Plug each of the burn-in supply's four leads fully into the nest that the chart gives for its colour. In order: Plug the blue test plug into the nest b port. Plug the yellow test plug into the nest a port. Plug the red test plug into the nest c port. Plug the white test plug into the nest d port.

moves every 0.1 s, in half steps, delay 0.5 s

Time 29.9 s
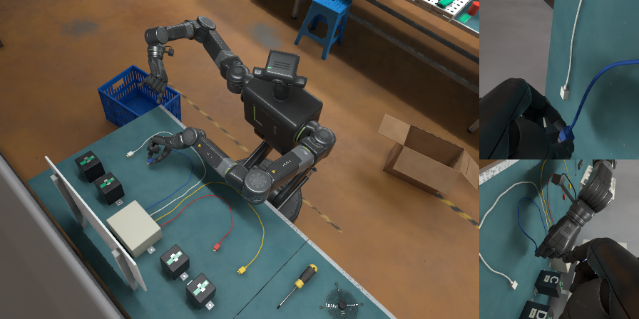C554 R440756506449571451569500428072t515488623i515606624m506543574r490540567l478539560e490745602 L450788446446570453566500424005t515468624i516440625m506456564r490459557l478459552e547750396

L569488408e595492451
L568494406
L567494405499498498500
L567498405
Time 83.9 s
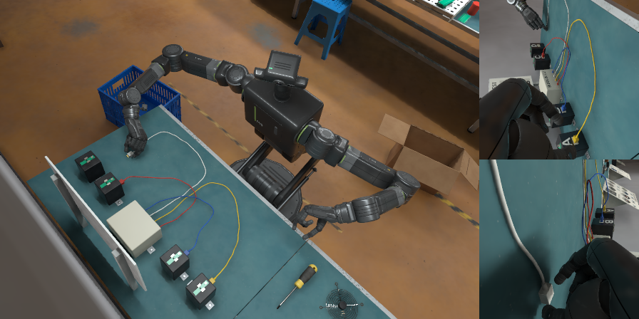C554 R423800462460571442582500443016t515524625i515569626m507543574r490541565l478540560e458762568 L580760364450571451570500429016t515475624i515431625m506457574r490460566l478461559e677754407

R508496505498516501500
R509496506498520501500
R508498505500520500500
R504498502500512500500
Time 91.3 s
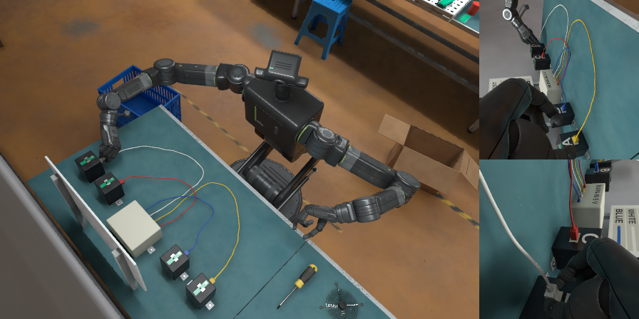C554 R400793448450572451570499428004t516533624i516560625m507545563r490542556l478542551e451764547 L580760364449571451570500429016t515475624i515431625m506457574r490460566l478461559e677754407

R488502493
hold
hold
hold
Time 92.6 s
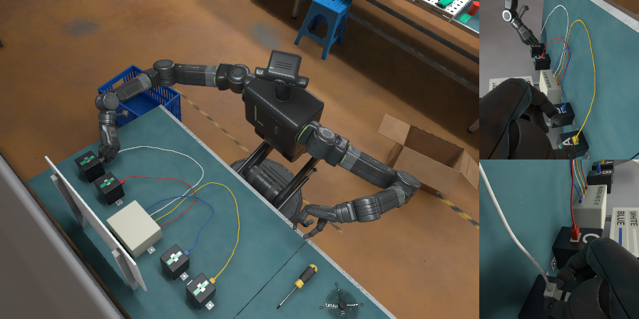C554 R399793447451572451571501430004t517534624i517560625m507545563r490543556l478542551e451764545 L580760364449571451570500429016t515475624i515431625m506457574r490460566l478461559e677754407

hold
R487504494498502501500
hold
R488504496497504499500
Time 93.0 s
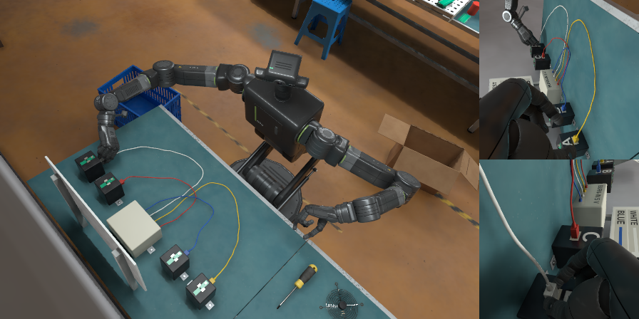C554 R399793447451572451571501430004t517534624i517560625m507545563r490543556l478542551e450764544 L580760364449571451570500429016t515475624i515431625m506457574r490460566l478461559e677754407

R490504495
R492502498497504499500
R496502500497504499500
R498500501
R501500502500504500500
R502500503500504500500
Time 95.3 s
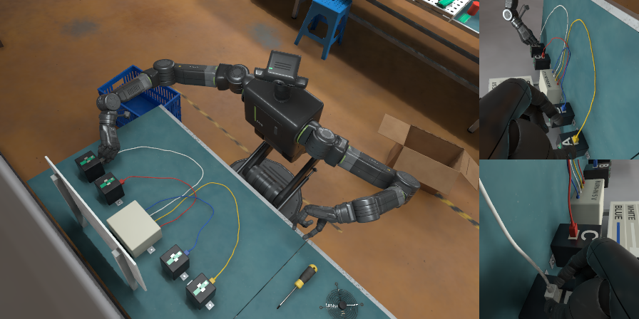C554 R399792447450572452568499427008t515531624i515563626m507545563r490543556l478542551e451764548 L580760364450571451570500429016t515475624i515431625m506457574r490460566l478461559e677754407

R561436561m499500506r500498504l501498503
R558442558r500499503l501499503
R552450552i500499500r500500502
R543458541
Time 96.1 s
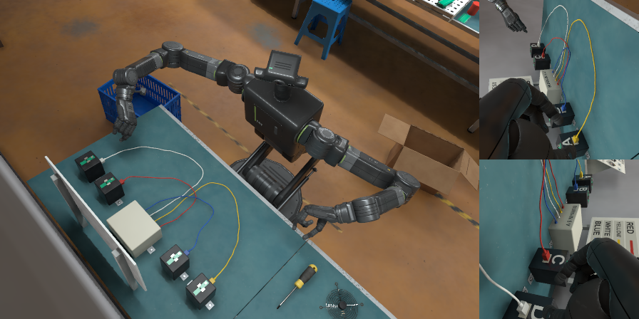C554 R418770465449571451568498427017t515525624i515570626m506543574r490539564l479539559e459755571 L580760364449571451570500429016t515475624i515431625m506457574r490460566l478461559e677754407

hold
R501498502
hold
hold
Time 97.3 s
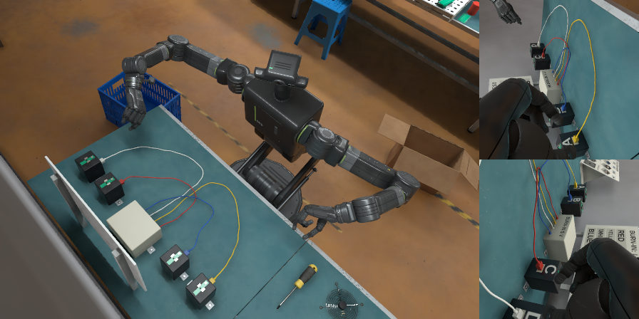C554 R423765471450572451568498427016t515525624i515569626m506543574r490540566l479539560e462753575 L580760364449571451570500429016t515475624i515431625m506457574r490460566l478461559e677754407

hold
hold
hold
hold
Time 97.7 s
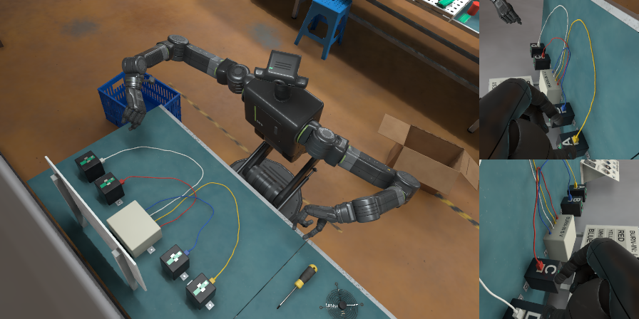C554 R423765471450572451568498427016t515525624i515569626m506543574r490540566l479539560e462753575 L580760364449571451570500429016t515475624i515431625m506457574r490460566l478461559e677754407

done
